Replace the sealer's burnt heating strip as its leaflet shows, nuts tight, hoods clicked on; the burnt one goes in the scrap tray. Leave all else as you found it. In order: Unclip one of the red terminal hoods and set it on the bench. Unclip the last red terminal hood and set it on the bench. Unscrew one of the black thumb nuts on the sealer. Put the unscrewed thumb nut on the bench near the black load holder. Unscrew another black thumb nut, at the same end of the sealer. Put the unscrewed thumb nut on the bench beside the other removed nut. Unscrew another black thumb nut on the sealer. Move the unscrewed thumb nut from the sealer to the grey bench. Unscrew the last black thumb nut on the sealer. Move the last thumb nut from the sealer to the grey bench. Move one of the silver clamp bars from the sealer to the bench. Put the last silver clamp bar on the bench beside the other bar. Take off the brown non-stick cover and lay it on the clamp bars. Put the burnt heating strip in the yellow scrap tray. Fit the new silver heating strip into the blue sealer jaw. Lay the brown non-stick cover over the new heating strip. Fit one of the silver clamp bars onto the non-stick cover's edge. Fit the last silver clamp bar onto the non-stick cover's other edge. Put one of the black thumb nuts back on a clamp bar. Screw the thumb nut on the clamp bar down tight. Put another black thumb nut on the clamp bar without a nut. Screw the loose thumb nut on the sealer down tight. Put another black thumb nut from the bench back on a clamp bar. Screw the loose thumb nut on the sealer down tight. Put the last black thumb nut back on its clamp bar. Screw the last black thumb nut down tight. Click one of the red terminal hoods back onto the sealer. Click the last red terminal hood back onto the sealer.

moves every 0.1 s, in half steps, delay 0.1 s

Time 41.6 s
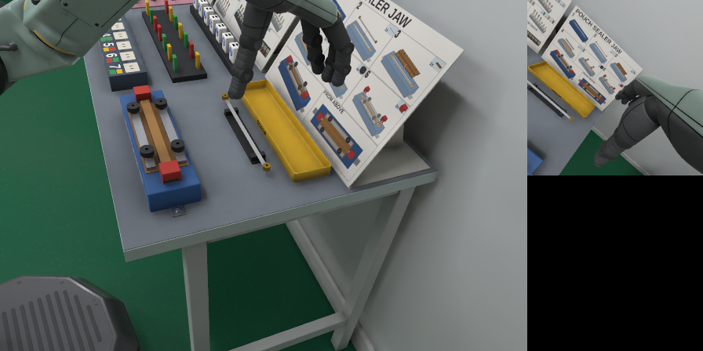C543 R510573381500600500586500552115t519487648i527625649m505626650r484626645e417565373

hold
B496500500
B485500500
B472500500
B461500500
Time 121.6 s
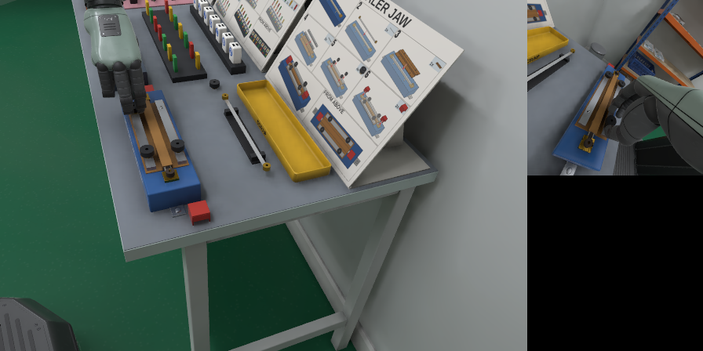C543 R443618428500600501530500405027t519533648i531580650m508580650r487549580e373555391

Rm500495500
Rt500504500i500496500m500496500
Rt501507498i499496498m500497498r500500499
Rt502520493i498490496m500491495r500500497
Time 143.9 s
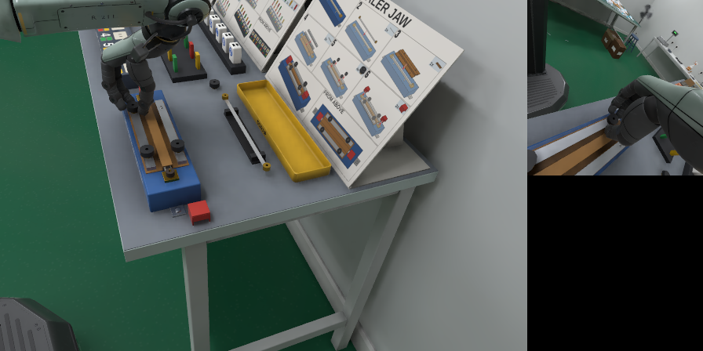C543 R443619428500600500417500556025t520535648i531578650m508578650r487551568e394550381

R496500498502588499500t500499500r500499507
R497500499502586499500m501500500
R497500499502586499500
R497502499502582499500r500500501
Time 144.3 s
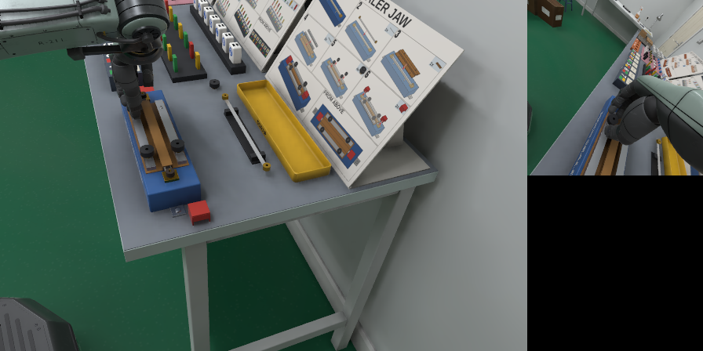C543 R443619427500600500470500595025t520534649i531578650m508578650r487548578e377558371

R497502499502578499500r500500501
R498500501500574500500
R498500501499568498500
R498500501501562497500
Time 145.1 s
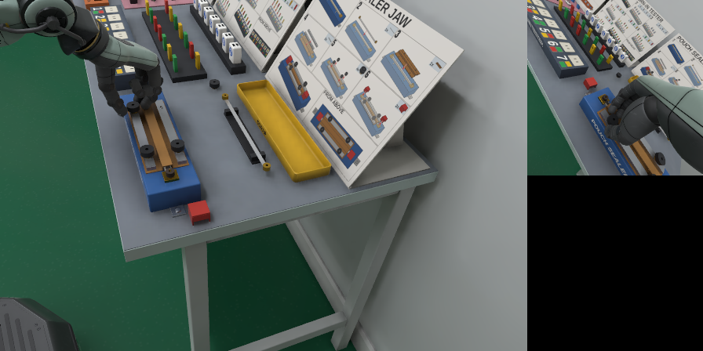C543 R442619428499600500569500572026t520533649i531578650m508578650r487548580e350563361

R500500500499548498500
R500500500500548500500
R499500503500548500500
R499500503499550498500
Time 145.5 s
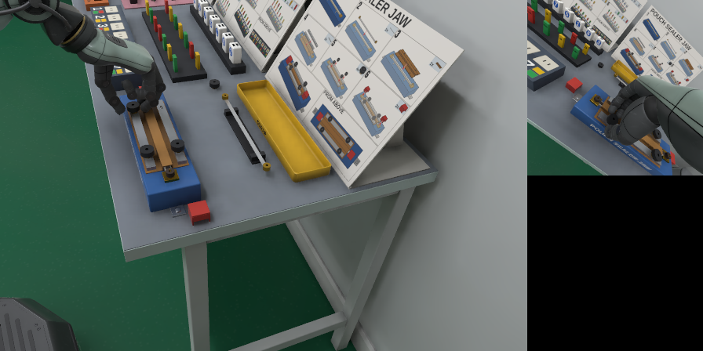C543 R442619427499600500591500542026t520533649i531578650m508578650r487548580e347564360

R501500502499552498500
R501500502500554500500
R499500503500560500500
R499500503500564500500
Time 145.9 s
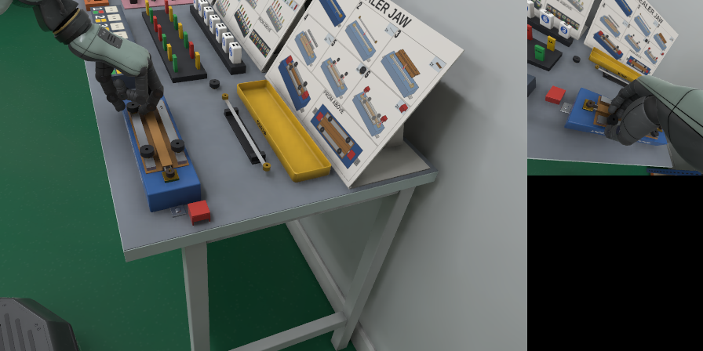C543 R442619428500600500600500503026t520533649i531578650m508578650r487548580e350563363

R501502502498570501500
R501502502499574503500
R499500503499578503500
R501500502498582501500i500501500
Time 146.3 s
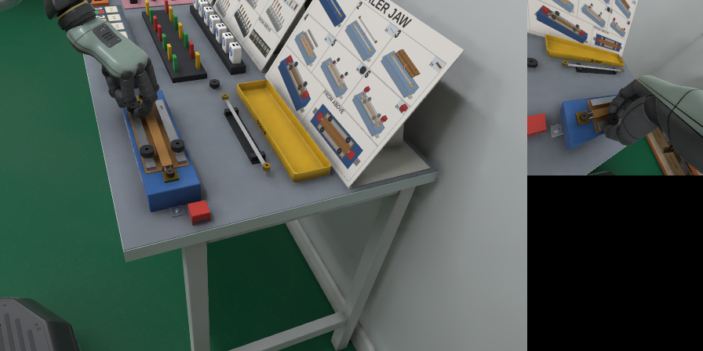C543 R443619428501600501587500451026t520533649i531578650m508578650r487548580e358562373

R501500502498582501500t500504500i500497500m500496500
R501500502499582503500t500505500i500496500m500495500
R503498501498560504500
R500498500498526504500t500503499i499500500m499498499
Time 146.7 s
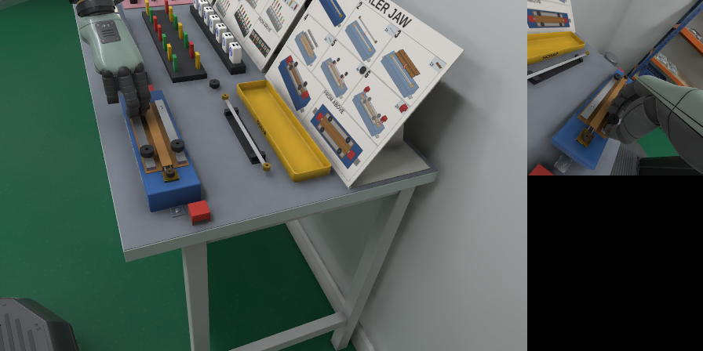C543 R443619428502600501541500409021t520536649i531576650m509576650r487548580e370557388

Rt501513496i499495499m499493497r500500498
R498500501501500502500t502523491i498490496m499488494r500500496
R500500500t502524491i499489496m500488495
R500500500501478502500t501519494i499492497m500490496r500500496
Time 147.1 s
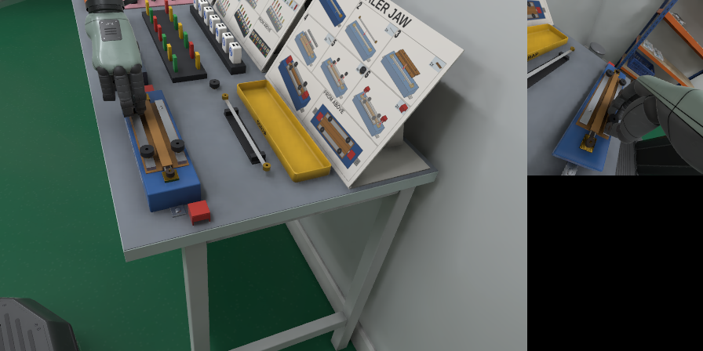C543 R443619428501600500530500405015t520540648i530574649m508574649r487548578e373555391

R499498498501444502500t501520493i499490497m500489496r500500497
R499498498500422500500t502522492i498489497m499488495r500500497
R499500498499416498500i498490497r500501497
R499500498502418499500t502523491r500501497
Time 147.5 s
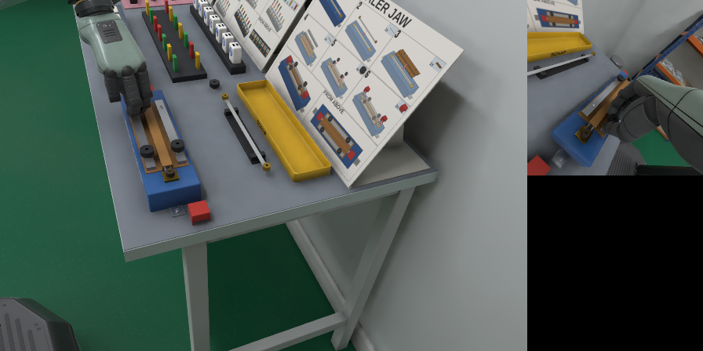C543 R442619428499600500562500422014t520541648i531573649m508574649r487548573e366559383

R499500498502420499500t502524491i498489496r500501497
R499500498502424499500
R501498497502430499500t501522492m500489496r500501498
R501500497502436499500
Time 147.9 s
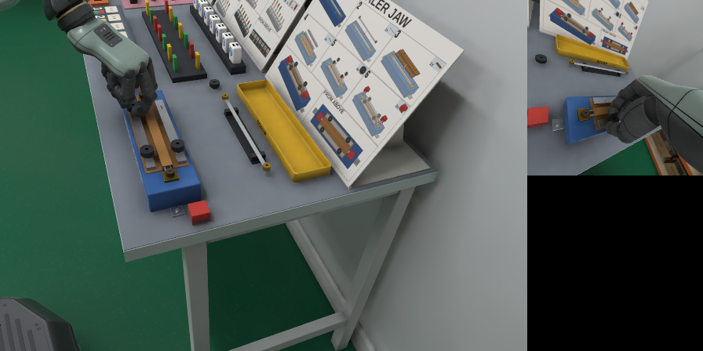C543 R442619428499600499596500473013t520541648i530573649m507573649r487550570e355563369

R499500498502440499500t500520493i499491497m500491496r500501498
R501498497502444499500t500519493m500492496r500502499
R502500499502446499500t500517494i499492497
R502500499502450499500m500493497
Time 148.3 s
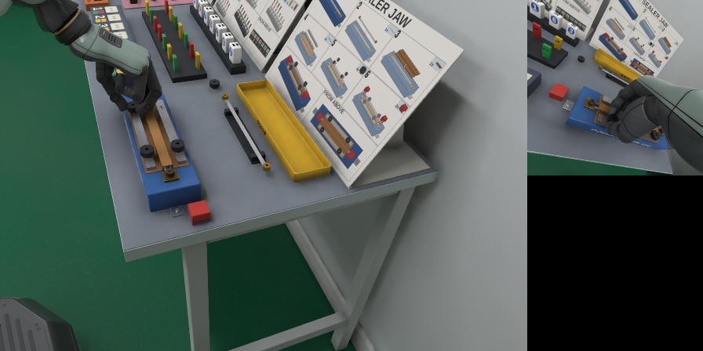C543 R442619428500600499598500520013t520540648i531573649m507573649r487551568e348564361

R502498499503452501500t500517495i499493498
R502500499501452502500t500519494i498492498m500492497
R502500499501452502500t500520493i498491497m500490496
R502500499501452502500m500491496
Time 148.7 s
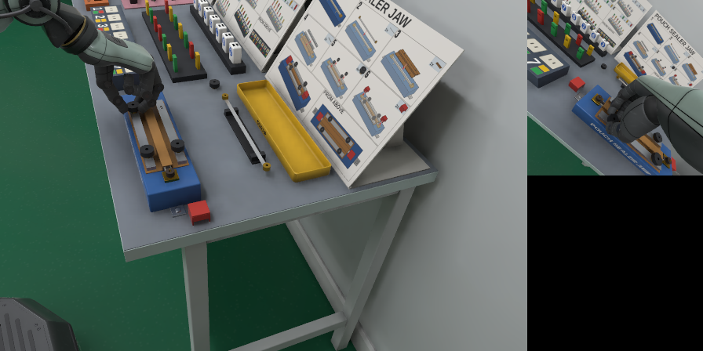C543 R442619428500600499583500555014t520540648i531573649m508573649r487552568e347564360

R502500499501450502500t499518494m500491497
R502500499501448502500t499517494i499492497m500492497
R502500499501444502500t499516494
R503500501501438502500t500516495
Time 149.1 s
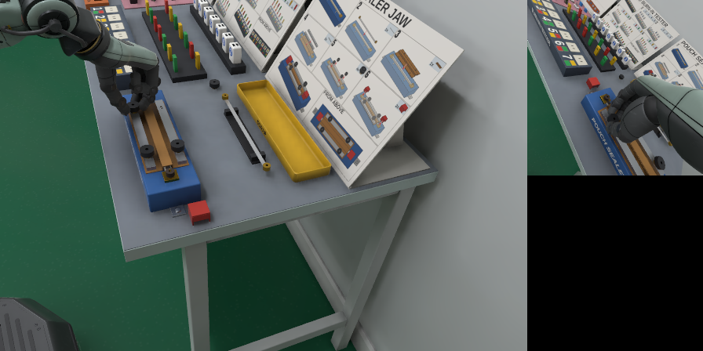C543 R442619427500600500556500583014t520541648i530573649m508574650r487552568e352563362

R503500501501434502500m500492497
R503500501501428502500t500518494
R503500501499424503500
R503500501499420503500
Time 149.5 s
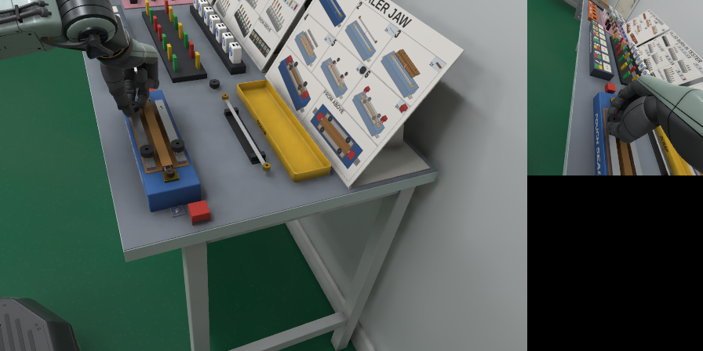C543 R443619427501600500508500600014t520540648i531573649m508574650r487552568e364562366

R503500501499416503500
R503500501499412503500
R503500501499412503500
R501500502498416501500
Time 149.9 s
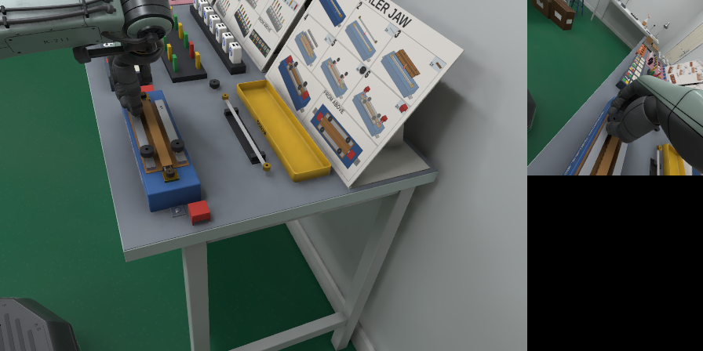C543 R443619427501600500447500585014t520541648i531573649m508574650r487552568e383556374

R501500502498420501500t500517494i498491497
R501500502498440504500t500508498i499496499m500496499
R501500502497470502500t500499500i501500500m500499500
R500500500498490501500i500501500m500501500
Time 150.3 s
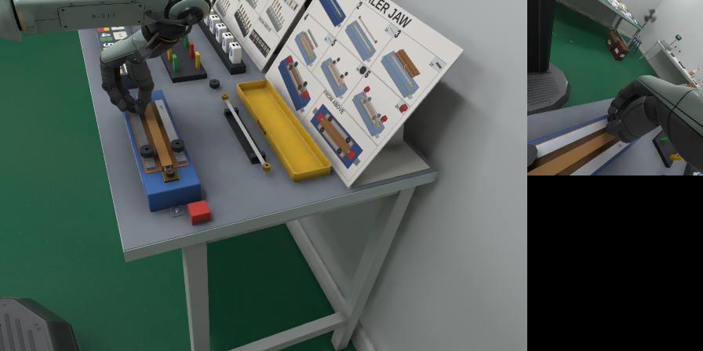C543 R443619427501600501409500542014t520541648i530574649m508574650r487552568e396547383

hold
R500500500t499500500i499501500m500501500
Rt499499500i500502500m500502500
Rt499498500i500502500m500503500
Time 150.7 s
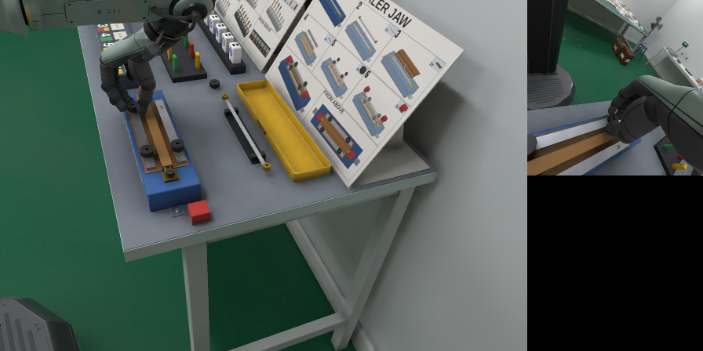C543 R443619427500600500408500538017t520539648i531575649m508576650r487552568e398547384

R500500500500522500500
R499498498500558500500
R498498497500580500500
R496500498500586500500m500499500
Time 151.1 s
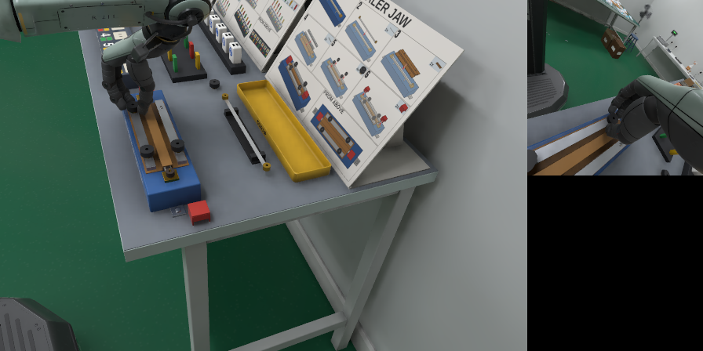C543 R443619428500600500418500557022t519537648i531578649m508578650r487552568e394550380

R497500499502586499500r500500501
R497500499502586499500t500498500m500501500r500498505
R497502499502586499500m500501500r500499506
R497502499502582499500t500497501i500501501r500499506
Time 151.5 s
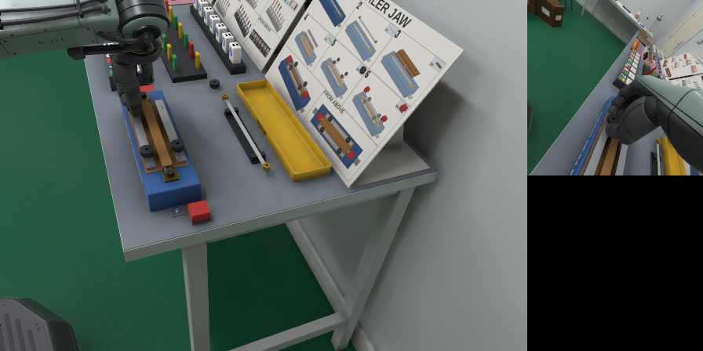C543 R443619427500600499470500595022t519537648i531578649m508578650r487552569e377558371

R497500499502578499500r500499506
R498500501501574497500r500498505
R498500501499568498500r500498504
R498500501499562498500
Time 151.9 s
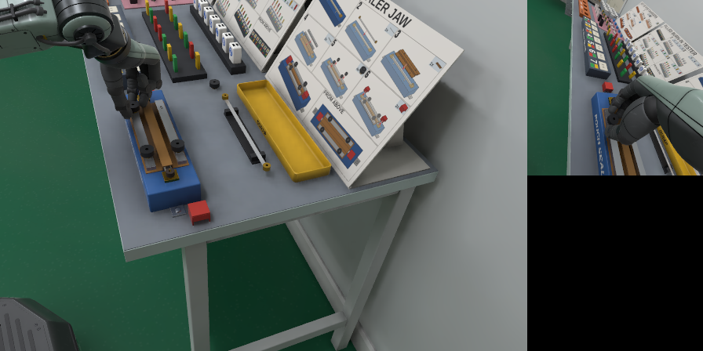C543 R443619427499600500530500595026t519534649i531579650m508579650r487549577e359563365

R498500501501558497500
R498500501501554497500r500500501
R498500501500550500500
R501500502500548500500
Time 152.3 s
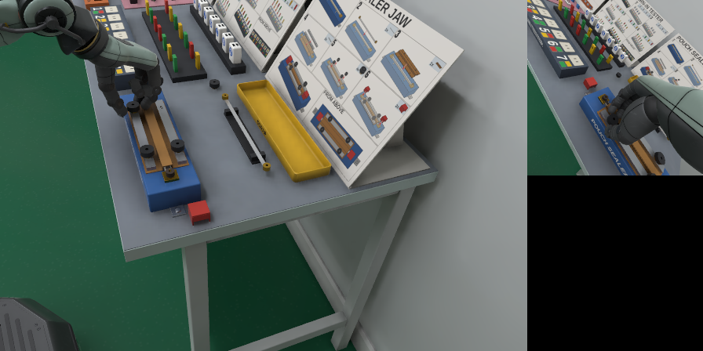C543 R442619427500600500569500572026t519533649i531579650m508579650r487548579e350563361

R500502500499548498500
R499500503499548498500
R499500503499548498500
R500500500499548498500
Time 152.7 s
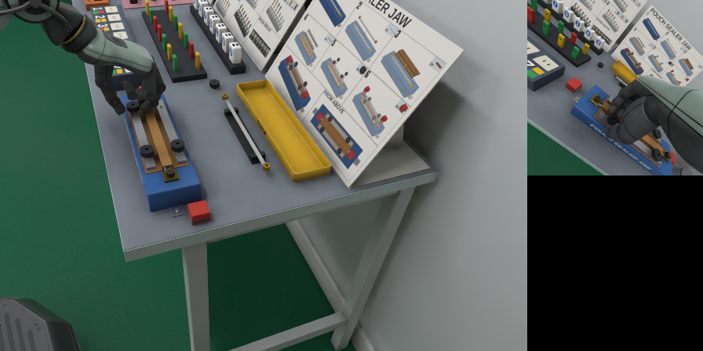C543 R442619428499600500591500542026t519533649i531579650m508579650r487548580e347564360

R500500500500552500500
R499500503500556500500
R499500503500560500500
R501500502500564500500
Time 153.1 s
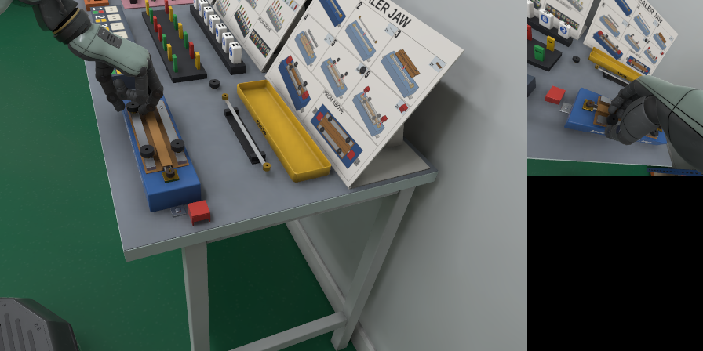C543 R442619428500600500600500502026t519533649i531579650m508579650r487548580e350563363

R501502502498568501500
R501502504498574501500
R501500504499578503500
R501500502499582503500t500501500i500499500
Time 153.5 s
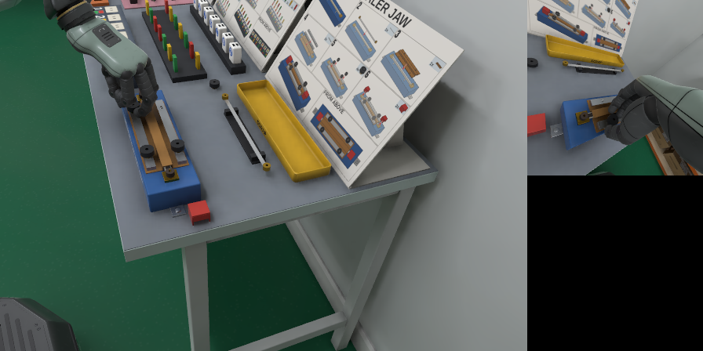C543 R442619428501600501587499451026t519533649i531579650m508579650r487548580e358562373

R503500501499582503500t500505500i500495500m500496500
R501500502499582503500m500495500
R500498500498562504500t500502500i500498500m500498500
R500498500498526504500t501509497i499496498m500496498r500500498
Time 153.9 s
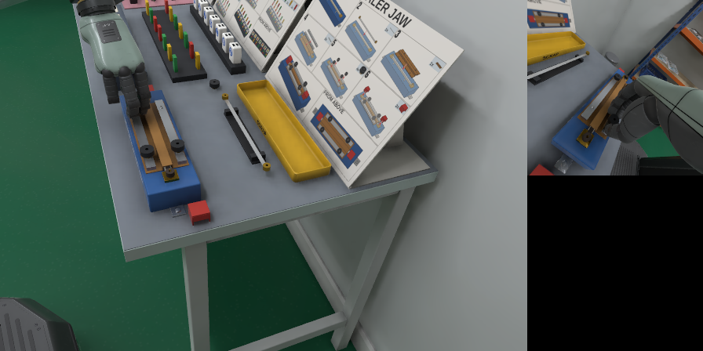C543 R443619428502600501541500409019t519537649i531575650m508577650r487548580e370557388

Rt502515495i499493497m500493496r500500496
Rm500494497
Rt501514495i499493498m500493497r500500496
R500498500500478500500t502520493i498490497m499491496r500500497
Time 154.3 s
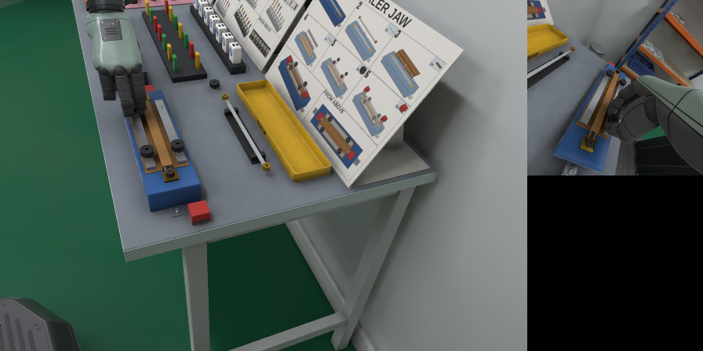C543 R443619428500600500530500405015t520540648i531573649m508575649r487548577e373555391

R499500498500444500500t502522492i498489497m499490496r500500497
R499500498500422500500t502523492m499489496r500500497
R499498498500418500500t502525491i498488496m500489496r500501497
R499500498502418499500t503526490i498487495m500488495r500501497
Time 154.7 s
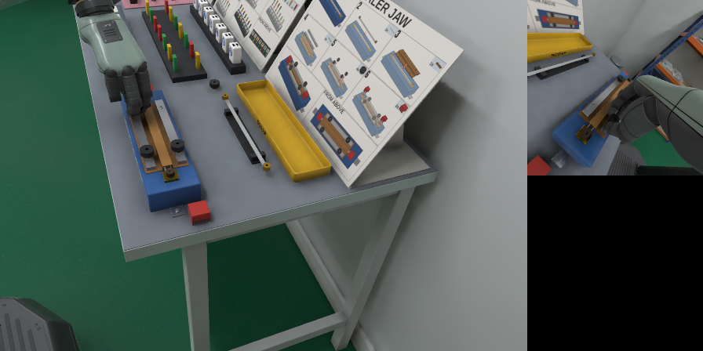C543 R443619429500600500563500422013t520541648i530572649m507574649r487549573e366559383

R499500498502420499500t502524491i498489496m500490496r500501497
R498500497502424499500t501521493i499491497m500491497r500501497
R501500497502430499500t501518494i499492497m500492497
R501500497502434499500t501517494m500493497r500502499
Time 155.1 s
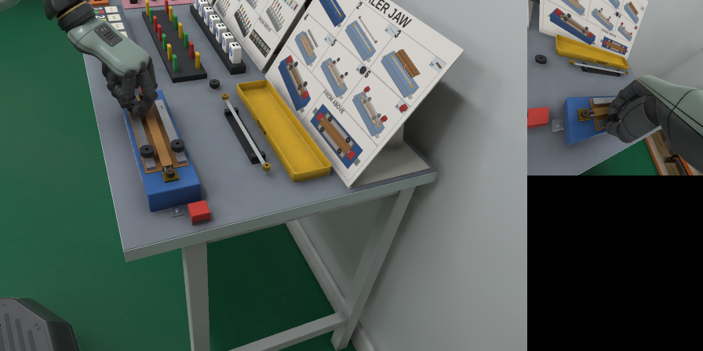C543 R442619428499600500596500472013t520541648i530572649m508574649r487550569e355563369

R501500497502438499500t500515495i499494498m500494497
R501500497502444499500t500514496m500495498
R502500499502448499500t500513496i499494498
R502500499502450499500t500514496
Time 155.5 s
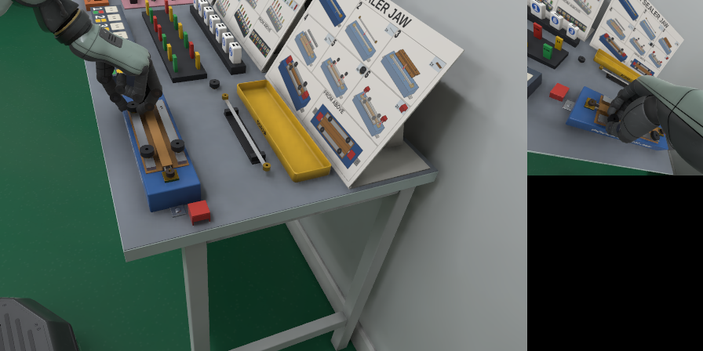C543 R442619428500600499598500520014t520540648i531572649m508574649r487552568e348564361

R502500499503452501500
R502500499501452502500
R502500499500452500500
R502500499500452500500
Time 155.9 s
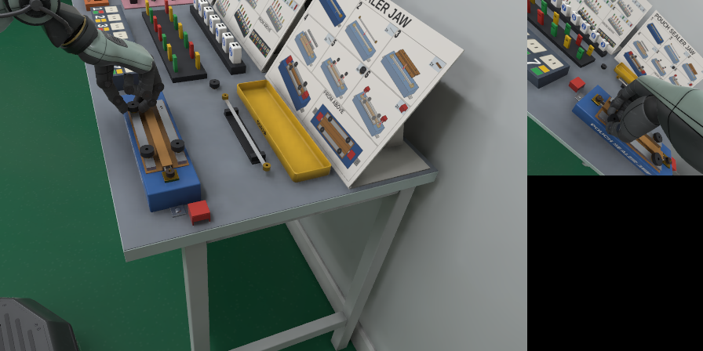C543 R442619428500600499583500555014t520540648i531572649m508574649r487552568e347564360

R502500499501450502500
R502500499501446502500t499513496m500495498
R504500499501444502500
R504500499501440502500
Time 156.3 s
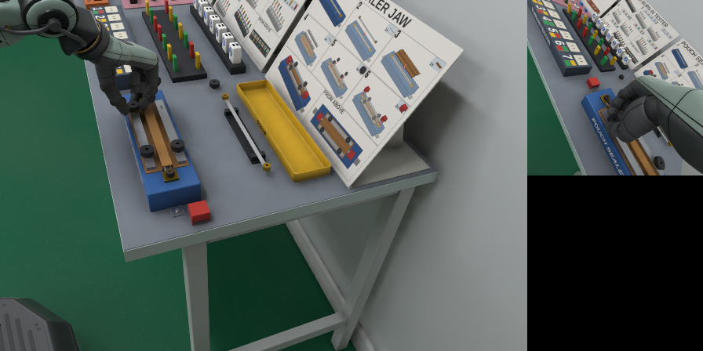C543 R442619427501600499556500583014t520540648i531573649m508575649r487552568e352563362

R503500501501434502500
R503500501501428502500
R503500501499424503500
R504500502499418503500
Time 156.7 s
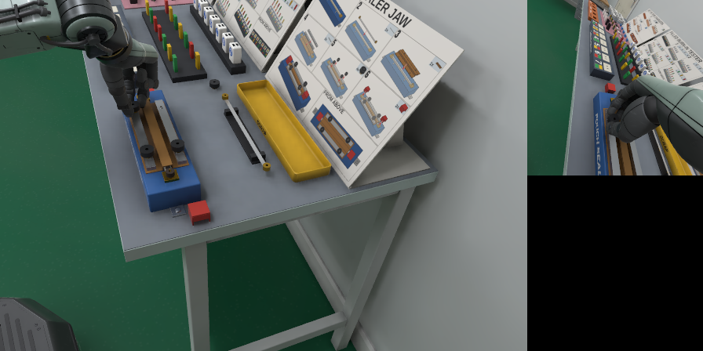C543 R442619427501600500509500600014t520540648i531573649m508575649r487552568e364562366

R504500502499414503500
R504500502499414503500
R504500502499414503500
R504500502499414503500
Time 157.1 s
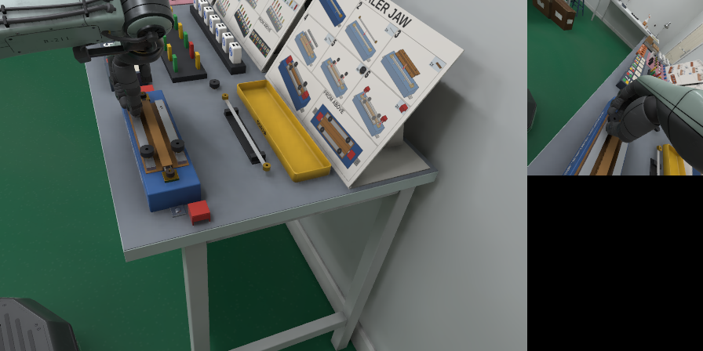C543 R443619427501600500447501585014t520540648i531573649m508575649r487552568e383556374

R502500503499418503500
R502500503498440501500t500506498i499497499m500497499
R499500503498470501500t500499500i500499500m500499500
Ri500501500m500501500
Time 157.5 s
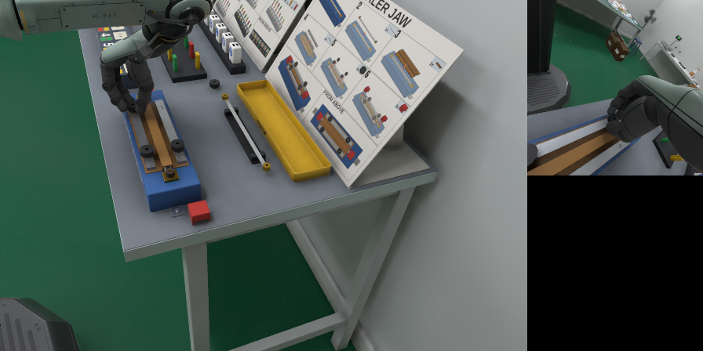C543 R443619427501600501409500542014t520541648i531573649m508575649r487552568e396547383

hold
Rt499500500i500501500m500502500
Rt499499500i500502500m500502500
Rt499497500i500503500m500504500
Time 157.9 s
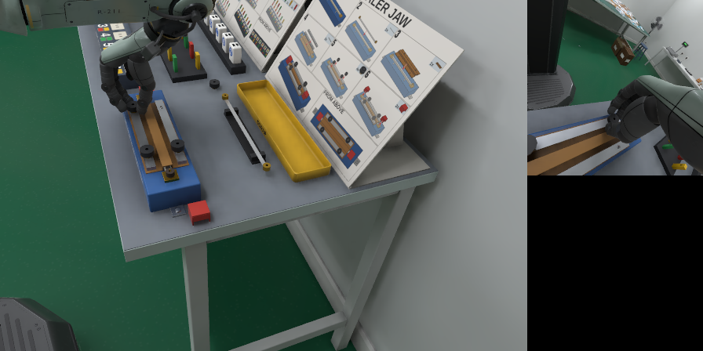C543 R443619427500600500408500538018t520538648i531574649m508576649r487552568e397547384

R500498500500522500500m500503500
R499498498500558500500i500501500m500501500
R498500497500580500500t500498500i500501500m500499500r500498505
R498500497500586500500r500498506
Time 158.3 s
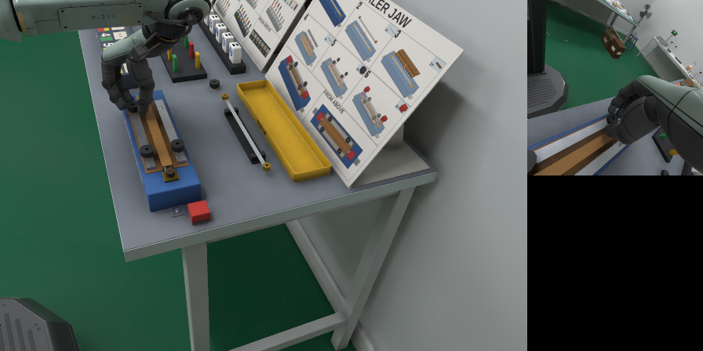C543 R443619428500600500418500557023t519536648i531577649m508580649r487552568e394550380

R498500497502588499500i499501500r500499506
R497500499502588499500r500499506
R497500499502586499500t500499500r500499505
R497500499502582499500r500499504
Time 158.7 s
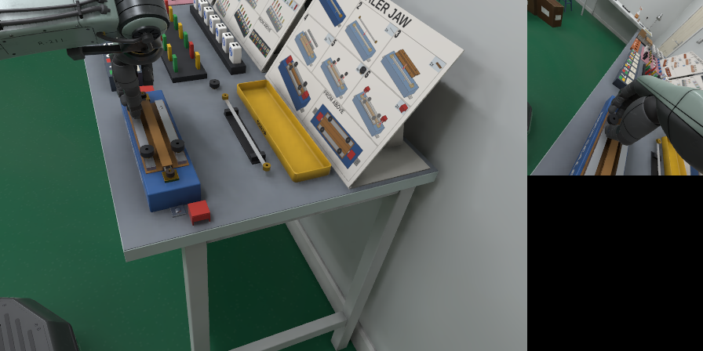C543 R443619427500600499471500596024t519534648i531578649m508578649r487550575e376558371

R497500499502576499500
R498500501501572497500r500500501
R498500501499568498500
R498500501499564498500
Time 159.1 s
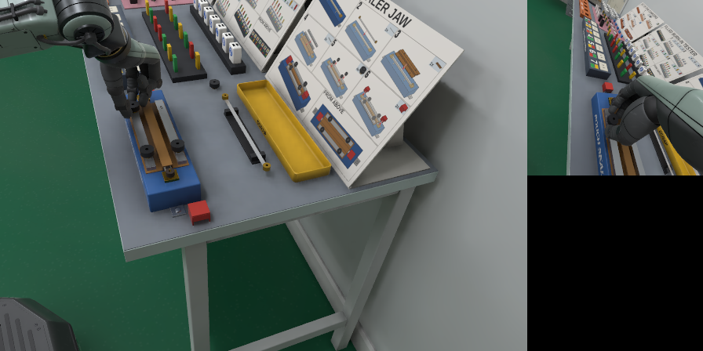C543 R443619427499600500530500595025t519534648i530578649m508578649r487549579e359563365

R498500501501558497500
R498500501501554497500
R500502500500552500500
R500500500500548500500
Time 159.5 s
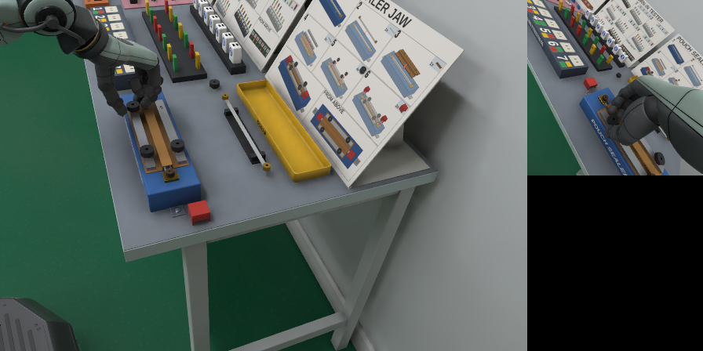C543 R442619427500600500569500572025t519534648i530578649m508578649r487549579e350563361

R498500501499546498500
R499500503499548498500
R501500502499548498500
R500500500499550498500
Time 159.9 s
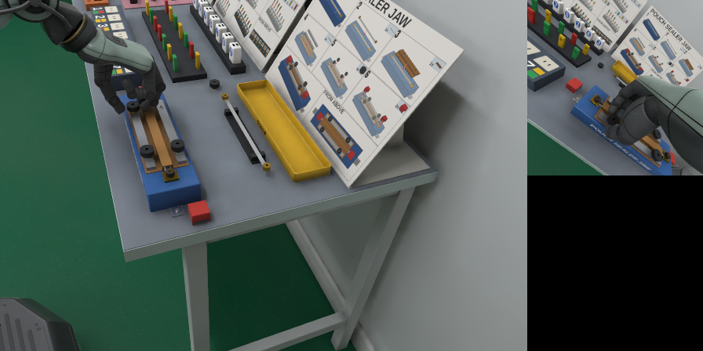C543 R442619428499600500591500542025t519534648i530578649m508578649r487549579e347564360

R498500501500552500500
R499500503500554500500
R501500502500560500500
R501500502500564500500
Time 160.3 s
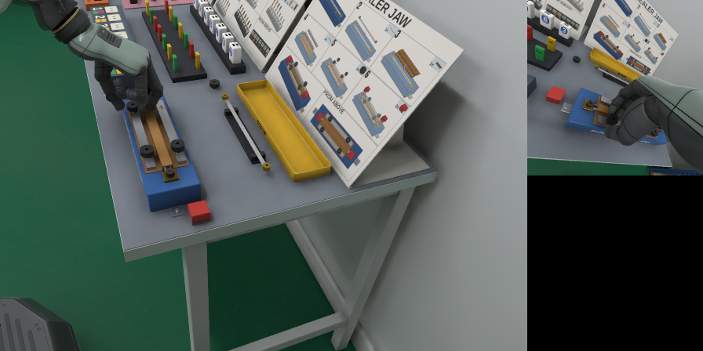C543 R442619428500600500600500503025t519534648i530578649m508578649r487549579e350563363

R499502503498570501500
R499502503498574501500
R502500503499578503500
R501500502499582503500i500501500m500501500
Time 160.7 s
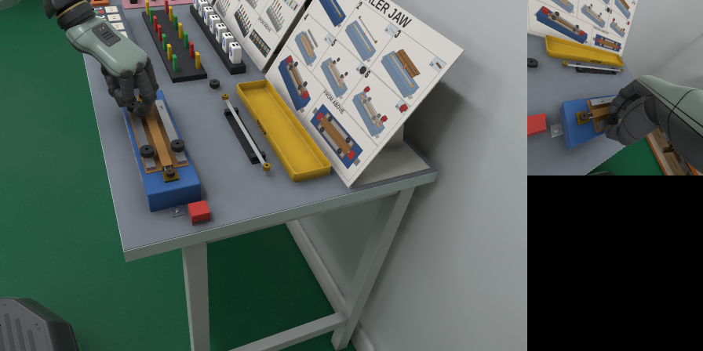C543 R442619428501600501587499451025t519534648i530578649m508578649r487549579e358562373

R501500502499582503500t500503500i500498500m500497500
R501500502499582503500t500504500i500497500m500496500
R503498501498560504500
R500498500498526504500t500503500i500497500m500501500
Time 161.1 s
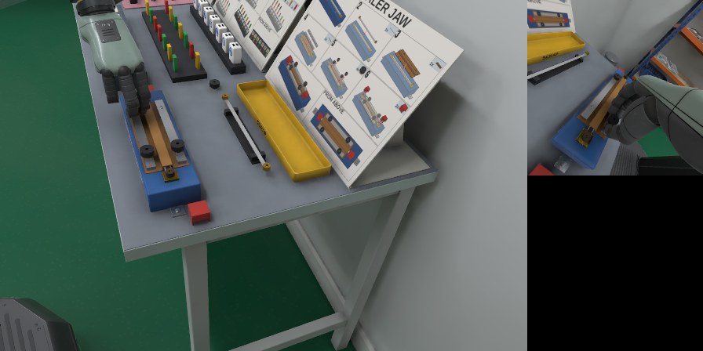C543 R443619428502600501541500409022t519536648i531577649m508577650r487549579e370557388

Rt500502499i500499500m500498499
Rt502515495i499494498m500492497r500500498
R500500500t502518494i499493497m500490496r500500496
R500500500500478500500t501515496i499493498m500493498
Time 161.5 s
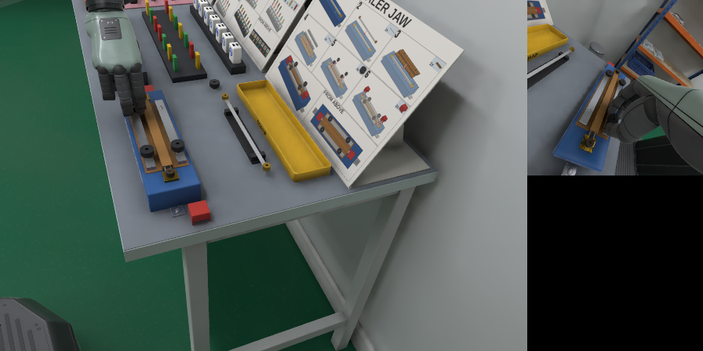C543 R443618428500600500530500405016t520539648i531575649m508575649r487549579e373555391

R500500500500444500500t501517495i499492498m500492497r500500497
R499500498500422500500t502521493i498490497m499490496r500500497
R499500498502416499500t503524491i498489496m499488495r500500497
R499500498502418499500t503526489i498488495r500500497
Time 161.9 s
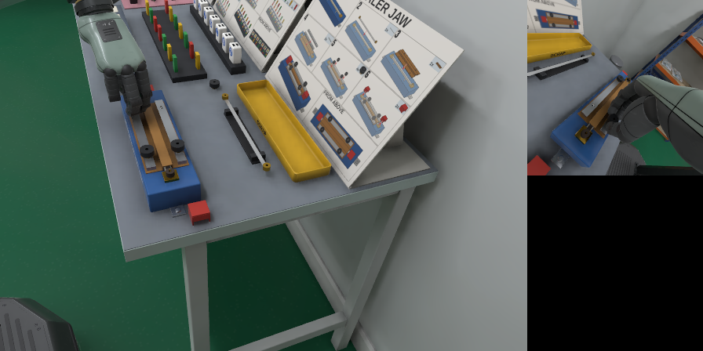C543 R442619428500600500562500422014t520541648i531574649m508574649r487549574e366559383

R501500497500420500500t502530488i498485495m500486494r500501497
R502500499502424499500t502528488r500501497
R502500499502430499500t501528489r500501497
R500500500502434499500t501526490i498488496m500488495
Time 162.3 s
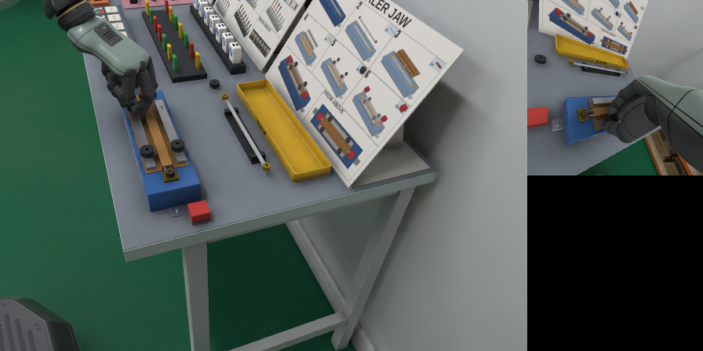C543 R442619428499600499596501472013t521541648i531573649m508573649r487550570e355563369

R500500500502438499500t500523492i498489497m500490496r500501498
R502500499502444499500t500520493i498491497m500491497r499502499
R502500499502448499500t500517494i499492497m500492497
R500502500502450499500t500515495i499494498m500494498
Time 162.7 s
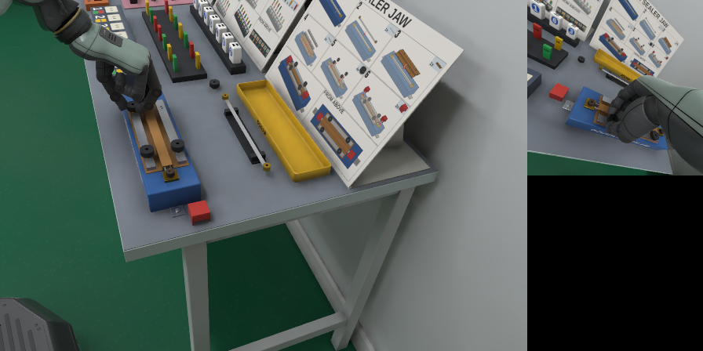C543 R442618428499600499598501520013t520540648i531573649m508573649r487551568e349563362

R502502499502452499500t499513496i499495498
R502500499500452500500m500494498
R500500500500452500500t499515495i499494498
R502502499500452500500t500516495i499493498m500493497
